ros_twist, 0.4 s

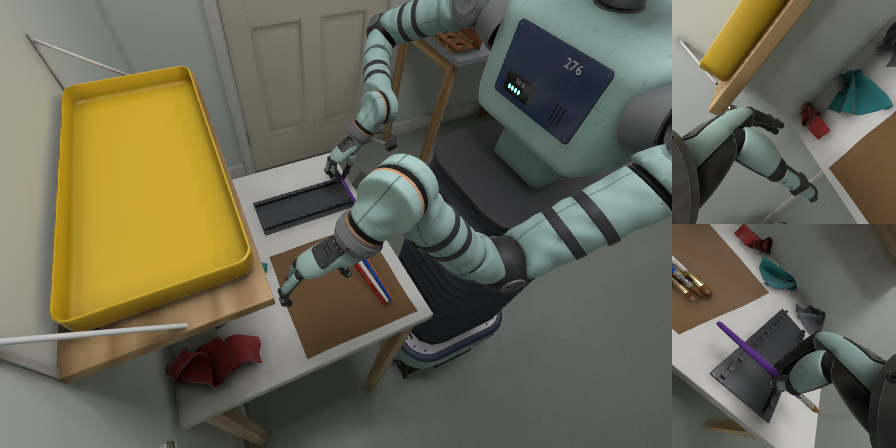R 344 -229 67, 0 0 -100, 100 1 0, 6, tips 12 30 105, 17 48 106, 3 49 105. L 547 122 245, 0 0 -100, -100 0 0, 81, tips 13 10 103, 18 -89 104, 3 -90 105. Base. Camera 626 338 709, -26 -54 -80, -92 40 3

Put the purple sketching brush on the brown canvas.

right_twist: {linear: {x: 0.015, y: 0.085, z: 0.023}, angular: {x: 0.00, y: 0.00, z: 0.02}}
right_gripper: {position: 0.000}
right_thumb: {thumb_x: 0.000, thumb_y: 0.000, thumb_z: 0.000}
right_index: {index_x: 0.000, index_y: 0.000, index_z: 0.000}
right_middle: {middle_x: 0.000, middle_y: 0.000, middle_z: 0.000}
left_twist: {linear: {x: 0.000, y: 0.000, z: 0.000}, angular: {x: 0.00, y: 0.00, z: 0.00}}
left_gripper: {position: 0.081}
left_thumb: {thumb_x: 0.000, thumb_y: 0.000, thumb_z: 0.000}
left_index: {index_x: 0.000, index_y: 0.000, index_z: 0.000}
left_middle: {middle_x: 0.000, middle_y: 0.000, middle_z: 0.000}
cmd_vel: {linear: {x: 0.000, y: 0.000}, angular: {z: 0.000}}
